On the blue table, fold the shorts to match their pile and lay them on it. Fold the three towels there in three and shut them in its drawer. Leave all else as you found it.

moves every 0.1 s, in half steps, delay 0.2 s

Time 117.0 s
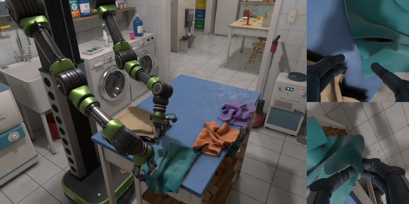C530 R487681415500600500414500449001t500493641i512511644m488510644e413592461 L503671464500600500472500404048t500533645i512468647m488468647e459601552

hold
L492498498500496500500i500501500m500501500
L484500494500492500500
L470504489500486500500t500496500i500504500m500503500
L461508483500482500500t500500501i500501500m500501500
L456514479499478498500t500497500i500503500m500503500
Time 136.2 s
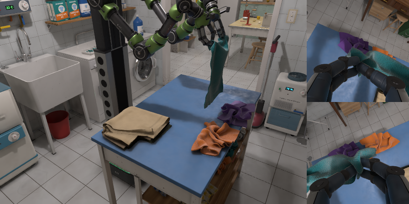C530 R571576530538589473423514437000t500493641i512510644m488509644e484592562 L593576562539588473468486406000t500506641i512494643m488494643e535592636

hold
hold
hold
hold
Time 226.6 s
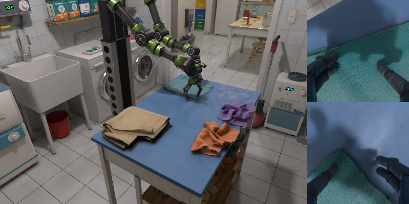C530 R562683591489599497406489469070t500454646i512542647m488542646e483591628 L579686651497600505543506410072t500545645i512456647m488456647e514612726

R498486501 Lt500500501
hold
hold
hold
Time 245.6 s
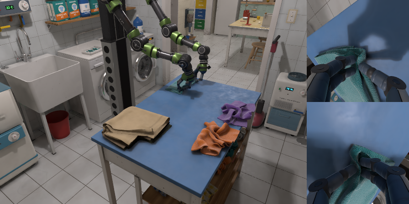C530 R547684616467592521406465504007t500488643i512513645m488512645e473603640 L579684655468592522537534414007t500512644i512487645m488488645e530600714

R516494491499498496500t500495500i500505500m500505500 L511496488498502497500t500505500i500494500m500494500
R527492486497496492500m500504500 L521492481493504493500t500503500m500495500
R535490480495496489500t500496500i500504500m500505500 L528488478490504490500t500504500i500495500m500494500
R537486479494494487500 L532484475489506488500t500503500i500496500
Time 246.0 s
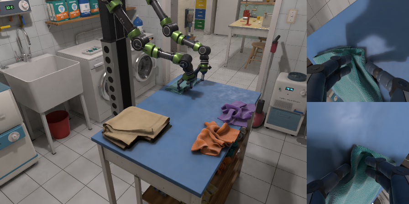C530 R549683615467592521406466503029t500476646i512523647m488522647e476601639 L581683653468592522537533413028t500524646i512478647m488479647e532598712

R529480482491492484500t500496500i500505500m500505500 L526480482489506488500t500505500i500495500m500495500
R517474486493490483500i500503500m500503500 L518472487488508486500
R506466491492490481500t500495500i500505500m500505500 L509466496488510486500t500505500i500495500m500495500
R500458493492490481500t500497500i500503500m500503500 L506458501487512485500
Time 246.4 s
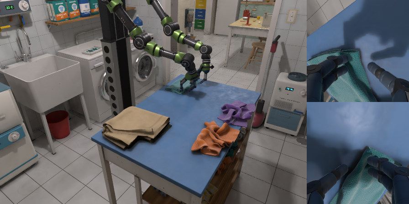C530 R555682611472595517404472501036t500472646i512526647m488526647e478599638 L586682649474595518536527411037t500528646i512474647m488473647e533596711

R495452493490490482500t500495500i500505500m500505500 L502452503487512485500t500504500i500495500m500495500
R494450492490488482500t500497500m500503500 L503450505487512485500t500503500
R493452493491488484500t500495500i500505500m500505500 L501452504488510486500t500504500i500495500m500496500
R489454495492488486500t500497500 L499454506489510488500t500504500m500497500
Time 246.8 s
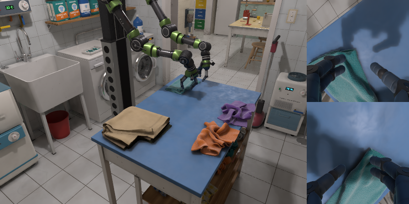C530 R556675609483598510401483496047t500467646i512532647m488532647e470605641 L588675648484598511532516407048t500533646i512468647m488468647e527603717

R486454498494488487500t500496500i500505500m500505500 L494454509490510490500t500504500i500496500m500496500
R478452500495490489500 L490452514491512491500t500504500i500497500m500496500
R473452504493490490500t500496500i500504500m500504500 L485452518491512491500t500504500i500496500m500495500
R467452506493490490500t500496500i500503500m500503500 L480452521493512490500t500504500i500496500
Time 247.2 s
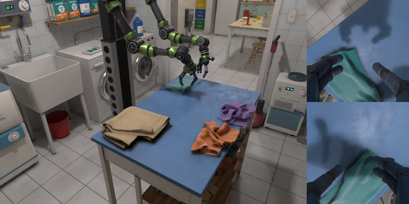C530 R555668608490599506401490491055t500463646i512536647m488536647e465608642 L588668649491599506528509404055t500537646i512464647m488465647e524606720

R467454508494490492500t500496500i500504500m500504500 L478456520494510492500t500503500i500496500m500497500
R467458508494490492500t500497500 L479458519494508492500t500503500i500497500m500497500
R473466507495492493500 L483466517495506493500
R477476506 L486476515497506495500
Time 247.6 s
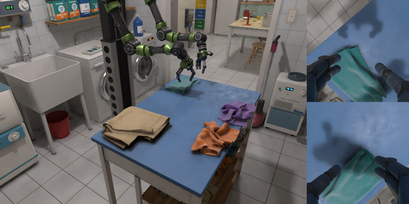C530 R551660609496600502401496485064t500459646i512540647m488540647e459612645 L586660652497600502522503402064t500542646i512460647m488460647e519610725

R486486505499496498500m500501500 L491484509i500499500
hold
R498496501
hold
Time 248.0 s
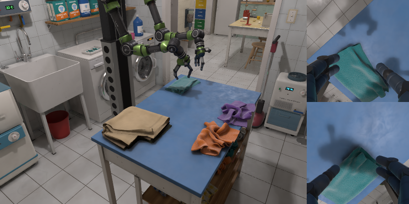C530 R547656610499600499402499482067t500457646i512542647m488541647e454613647 L584656654500600500518500402068t500543646i512458646m488458647e516612728

hold
hold
B502498500
B510491500
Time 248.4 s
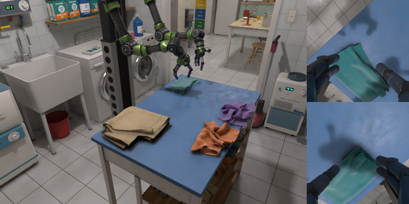C530 R547656610499600499402499481067t500457646i512542647m488542647e454613647 L584656654500600500518500402068t500543646i512458646m488458647e516612728

B521480500
B531470501
B538463501
B543459500
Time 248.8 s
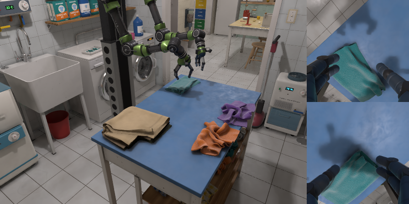C530 R548655604499600499402498481067t500457646i512542647m488542647e456613641 L585655649500600499518499402068t500543646i512458646m488458647e517612723

B545457500
B544458501
B539463501
B531470500
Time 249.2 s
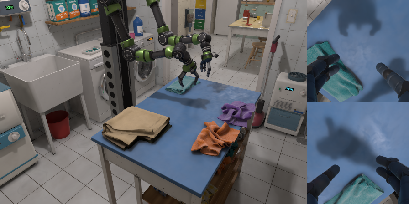C530 R554656574499600500402499481067t500457646i512542647m488542647e462613612 L591656619500600500518500402068t500543646i512458646m488458647e523612694

B522479500
B511489500
B507497500
B512500500
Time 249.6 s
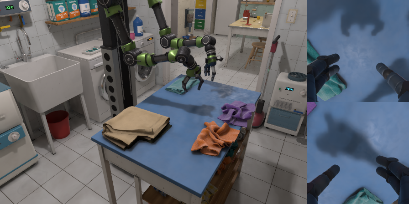C530 R557656561499600500402499481067t500457646i512542647m488542647e464614600 L594656606500600501519500402068t500543646i512458646m488458647e525612682

B523499500
B534497500
B543495500
B548495500
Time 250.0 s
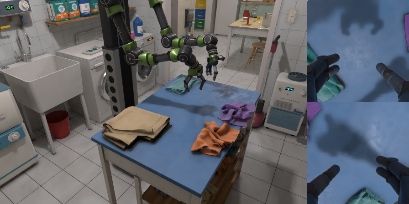C530 R561655560499600499402499481067t500457646i512542647m488542647e468613596 L598655604501600499519499402068t500543646i512458646m488458647e529612678

B549495500
B548496500
B543496500
B535497500
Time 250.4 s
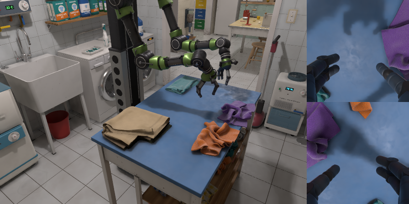C530 R580656543498600500402498481067t500457646i512542647m488542647e487613580 L616656587500600500518500402068t500543646i512458646m488458647e548612662

B525498500
B514499500
hold
hold
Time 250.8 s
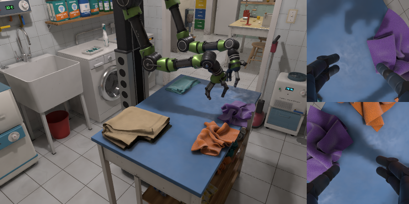C530 R588656536498600499402498481067t500457646i512542647m488542647e494614574 L625656581500600500518500402068t500543646i512458646m488458647e555612656

hold
hold
hold
hold
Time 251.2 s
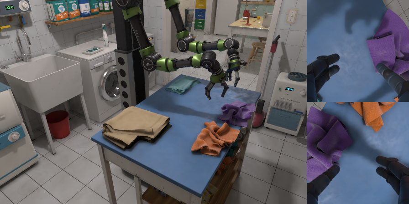C530 R587655537499600499402499481067t500457646i512542647m488542647e495613573 L624655581500600500518500402068t500543646i512458646m488458647e556612655

hold
hold
hold
R504500499501502497500 L499500496497500499500
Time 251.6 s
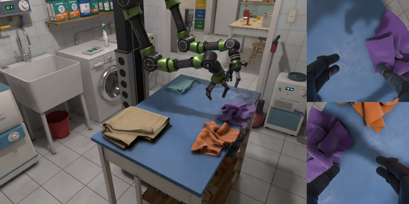C530 R588656536498600500402498481067t500457646i512542647m488542647e495613573 L625656581500600500518500402068t500543646i512458646m488458647e557612655

R515506494499504496500 L506506484496498498500t500499500i500501500m500501500
R528514488500508493500 L512514472492498498500
R537520484500510490500i500499500 L515520463491496497500
R541526482500512486500t500504499i500497499m500497499 L518524459488496496500t500496500i500503500m500503500
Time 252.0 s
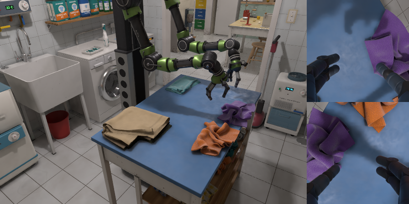C530 R589656536500600499402500482067t500457646i512542647m488542647e496613573 L625656579501600499519499402068t500543646i512458646m488458647e557612654

R543528482500514483500t500501500i500499500m500498500 L517526454485496496500t500499500i500501500m500501500
R542532483500514483500t500504500i500497500m500497500 L516530457483496497500t500496500i500503500m500503500
R540534484500516483500t500500501i500499500m500499500 L516534460483496497500t500500499i500501500m500501500
R534536486500516483500t500499500i500499500 L515538465485494496500t500501500
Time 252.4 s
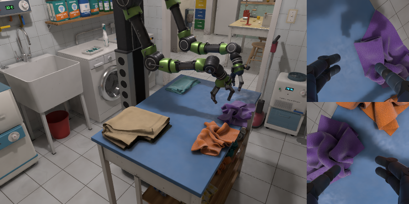C530 R597661533507600500401507489064t500459646i512540647m488540647e498612572 L628660572502600492521492403064t500541646i512460647m488460647e559610652

R530538487499516481500t500500499 L514538468485494496500t500501500
R524540488499514481500t500500499 L512540475484494494500
R519542492499514481500m500499500 L508540480482496495500t500499500
R511542495500514483500t500501500 L504542488485496496500t500496500i500503500m500503500
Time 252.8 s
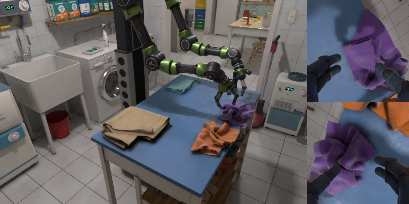C530 R603667530517599499401517498062t500460645i512539647m488539646e499611571 L631667566504599484523483404063t500541645i512461647m488461647e560609650

R506544498501514484500 L501544494486496497500t500499500i500501500m500501500
R502546499 L499546498491496497500
R500548500 L500548500
R498546501 L498546501
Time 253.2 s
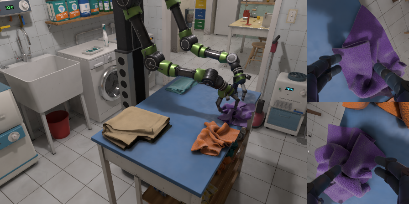C530 R605675529526597498404526506061t500461645i512539647m488538647e498612571 L632675563507597475525474407060t500539645i512462647m488462647e560609650

R498542501499500498500 L498544501
R498534501 L498534501
R496526501 L498526501
R497514502
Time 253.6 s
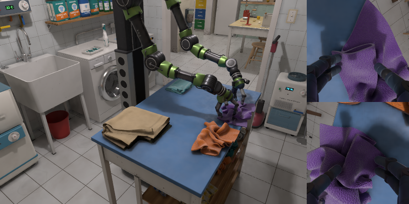C530 R606683529527596498404527507061t500461645i512539647m488538647e499611571 L632683563507596474526473407060t500539645i512462647m488462647e562608649

hold
R498506501
hold
Rm500502501 Li500499500m500498500
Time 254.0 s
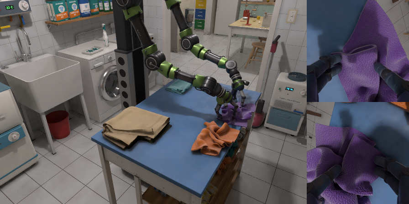C530 R605684529527596497404527507059t500461645i512537646m488537646e500611571 L632684563508596474526473407059t500539645i512463646m488463646e562608649

hold
R497504502 L497504502i500498500
R493504505m500502501 L495504506
R487504506m500503501 L491502511i500498501m500498501
R482504510i500502501 L485502517
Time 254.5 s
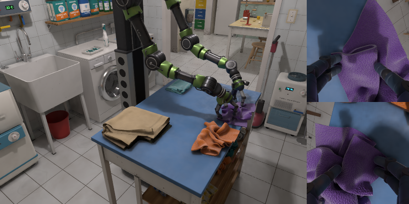C530 R605684529527596497404527507059t500461645i512538646m488537646e500611570 L632684563508596474526473407060t500539645i512462646m488462646e563607649

R475504513i500503501 L480502524m500497501
R470502516m500505500 L478502528m500496501
R468502517i500504501m500506500 L477502530i500497500
R468502517i500505501 L477502530i500496500m500495501
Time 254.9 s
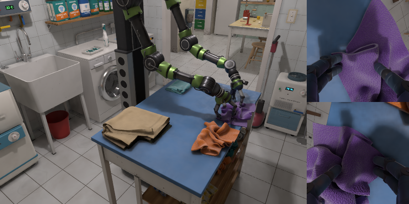C530 R603684530527596497404527507058t500461645i512536646m488536647e498612572 L631684565508596474526473407059t500539645i512463647m488464646e560609651

R470504516m500505501 L477504530
R467504516 L476504529
R467504516i500505500m500504501 L476504529m500495500
R467504516 L477504530
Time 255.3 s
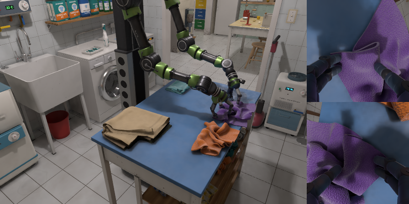C530 R599684532527596497404527507060t500461645i512537647m488538647e493614574 L628684570508596474526473407060t500539645i512461647m488463647e556612655

R467504516 L476504532
R467504516 L477504530
R469502514 L477504530
R471502515 L481504528
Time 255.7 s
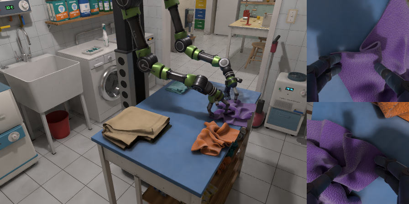C530 R594684534527596497404527507061t500461645i512539647m488538647e488616577 L624684574508596474526473407060t500539645i512461646m488462647e552614659

R476502512m500504500 L483504524m500495500
R481504511 L485504517
R486504507 L487504514
Lm500495501
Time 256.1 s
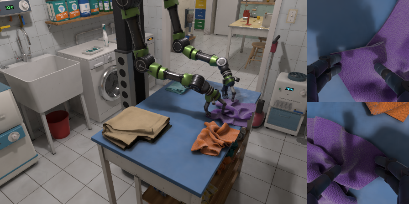C530 R590684536527596497404527506061t500461645i512539647m488539647e484617579 L622684578508596474526473407061t500539645i512461646m488462646e548616663

hold
Ri500502500
Rm500503500 Li500498501
R497502502
Lm500496501
R495502503 L496504508
R492504506501500502500 L494504512501500502500i500498500
R487504509501498504500 L494506519504500502500
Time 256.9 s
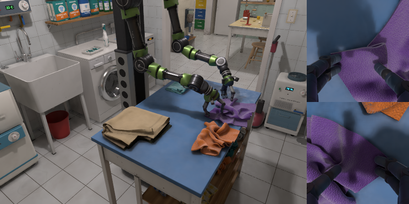C530 R589684537527596497404527507061t500461645i512539646m488539646e482618580 L621684579508596474526473407061t500539645i512462647m488461647e547616664

R484504511 L493506525504498502500
R480504514500496507500i500502501 L492506530507498503500
R477504516500496507500m500502501 L491506533507498503500
R475506517501496509500 L490506534507498503500i500497500
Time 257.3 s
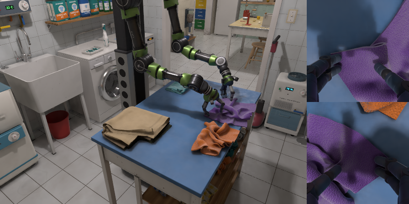C530 R588684537525597498404526506061t500461645i512539646m488539646e482618580 L621684581507597476526475407060t500539645i512462647m488462647e546617665

R475506517501496509500 L492506535507498503500m500495500
R477506516501496509500 L491508536508498502500
R477506516501496509500 L491508536509498503500
R478506518501496509500 L491508536509498503500m500495500
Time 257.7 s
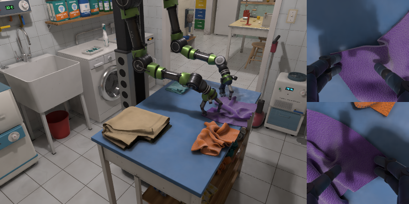C530 R584684539521598498402521504060t500461645i512538647m488538647e480618581 L620684586506598480528479406060t500539645i512461647m488462647e545617667

R475506517501496509500m500503500 L491506536509498503500
R476506519500496507500 L491506536508498502500
R475506517500496507500 L491506536507496503500
R477506516500496507500i500503500 L491506533507498503500
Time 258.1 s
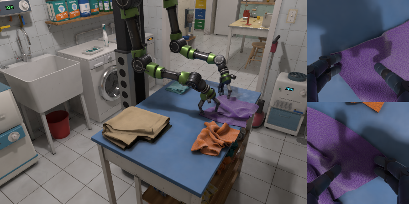C530 R581685542516599499401517502060t500461645i512538647m488538647e479618582 L619685591505599485529484406061t500539645i512462646m488461646e543618668

R479506515500496507500 L492506530507498503500
R484506511502498506500 L493506525m500496501
R487504509501498504500 L494506519504498502500
R490504507
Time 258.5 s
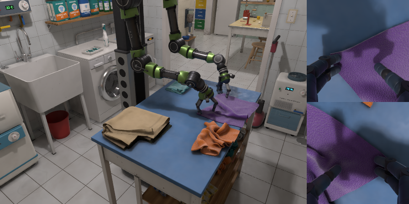C530 R578685544512599499401512499060t500461645i512538647m488538647e477619583 L618685596504599489531488406061t500539645i512461646m488461646e541618670

hold
hold
Li500498501
Ri500502500
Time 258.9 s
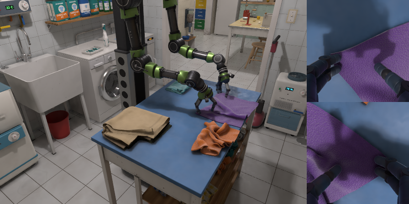C530 R577685545511599499401511498061t500461645i512539647m488539647e477619583 L617686598503600491532490406061t500539645i512461646m488461646e541618670

hold
L497504507m500496501
R495504503500498500500 L499504513
R495504506500496500500 L502504523499498498500
R491504508502494499500 L501504533499496498500m500497501
R489504512502492499500 L502504542499494498500i500499500
R486504515502490499500 L503504547497492499500
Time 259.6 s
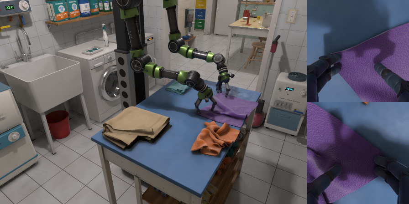C530 R576685545510599499401510497061t500461645i512539646m488539646e476619583 L618685600503600491532490406061t500539645i512461647m488461647e540618671

R485502517502488499500 L501504548497492499500
R483502517501488497500i500501501 L496506547497490499500m500496500
R483502517501488497500m500502501 L490504541
R481504518501490497500 L485504537500494500500
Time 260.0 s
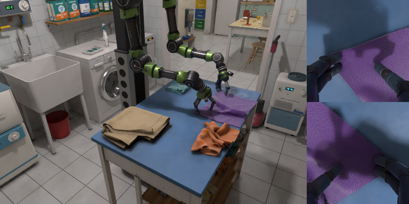C530 R575685547511599500401511492061t500461645i512539646m488539646e475619584 L618685606504599490536489407060t500539645i512462647m488462647e538619674

R478504520502492499500 L478504532500496500500i500498500
R476504522500494500500i500502500 L476504529500496500500
R474504523 L472504529m500495500
R471504525500496500500 L471504528
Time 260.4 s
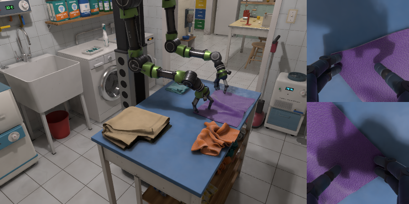C530 R572685550512599501402512486060t500461645i512538647m488538647e471619586 L617685612505599490539489409060t500539645i512462647m488462647e532620677

R469504526502496499500m500503500 L469504529500498500500
R466504528502494499500 L466504528
R464504529 L464504529i500498500m500496501
R463504531501494502500 L463504531500498500500
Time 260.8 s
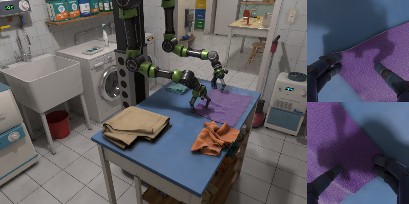C530 R569685553512599501402512484060t500461645i512538647m488538647e468620587 L613685616505599490540489409061t500539645i512462646m488461646e528620679

R460504530 L461504532
R458504531500494500500 L458504531
R457502532 L458504531498498501500m500497501
R455502534502496499500 L457504532
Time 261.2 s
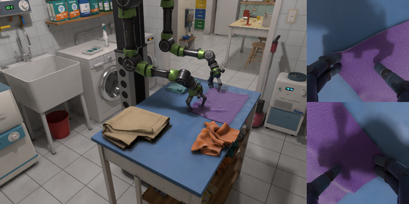C530 R564685557511599502403511481060t500461645i512538647m488538647e463620590 L608685620505599490541489409061t500539645i512461646m488461646e522620683

R455502534502496499500i500503500 L457504532
R457502532 L457506530500498500500
R463502528500496500500 L462506526i500499501
R470502523 L470504521m500495501
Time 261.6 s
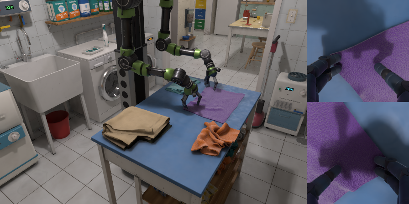C530 R557685562512599502403512478060t500461645i512538646m488538647e456619593 L602685625505599489542488410060t500539645i512461646m488462647e516619686

R480504516 L479504515
R487502509 L487506509
Ri500501501 Lm500495500
hold
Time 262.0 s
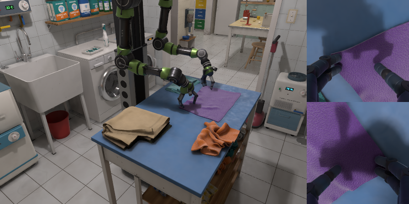C530 R552685566512599502403512477061t500461645i512539646m488539647e451618595 L597685629505599490542489410060t500539645i512462647m488462647e511618688

Ri500500501 Li500498500
hold
R497500502t500499500i500501500m500503500 L494502502i500497500m500494501
R497486502499496503500 L494488502501502502500i500496500
R498470504497492507500t500498500i500502500m500504500 L496472501504508502500t500502500i500495500m500493500
R501456504495486511500i500502500 L498458501507516503500m500494500
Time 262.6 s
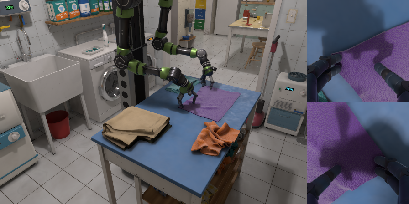C530 R552685566511599502403512476061t500460645i512539647m488539646e450618595 L596685629505599490542489410061t500539645i512462647m488461647e510618689

R503454508494480512500m500501500 L503452498509522503500i500499500m500499500
R508464519495476511500m500499500 L513458486508530502500i500501500m500503500
R514476534496472508500t500499500 L525468473507536503500t500501500
R520486554499472506500 L539478458506542501500
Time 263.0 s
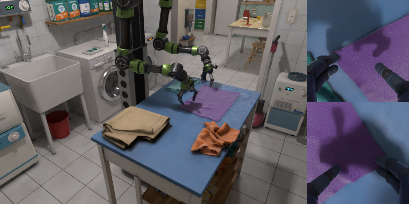C530 R552679567506600500405506468065t500459645i512541647m488542647e451619594 L596679629503600494534493406067t500541645i512458647m488456647e511618688

R527490571499470506500t500499500i500501500 L551482447506544501500t500501500i500499500
R533494586501470504500 L559486437506544501500t500501500i500499500
R536496594501470504500t500499500m500501500 L563488429504542502500t500502500m500499500
R537496599501470504500t500499500i500501500 L559492427504542502500
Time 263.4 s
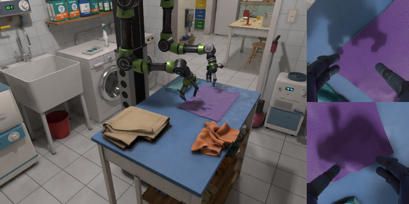C530 R555676576502600499412502453066t500458645i512541647m488541647e455619592 L603676622501600497512497401066t500542645i512458647m488459647e522619683

R536496597501470504500t500498500 L553492429503544501500
R532498592501470504500i500501500m500501500 L541494433504544499500
R530502586502470503500i500502500m500501500 L530498435503544498500t500501500i500499500m500499500
R527504581501472502500 L518502434502542499500
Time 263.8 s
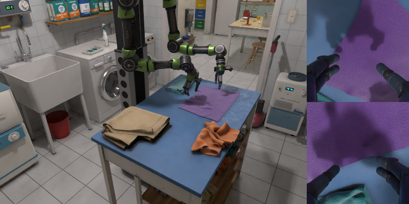C530 R561676592499600499421499439068t500457645i512542647m488542647e461620589 L613675610500600499487499401068t500543645i512458647m488458647e539619673

R526506577503472501500t500499500m500501500 L509506433502542499500t500501500m500499500
R525510571500474500500m500501500 L502506433502540499500i500499500
R522510563502476499500 L497508439502536499500
R516510552500482500500 L495508450502528499500
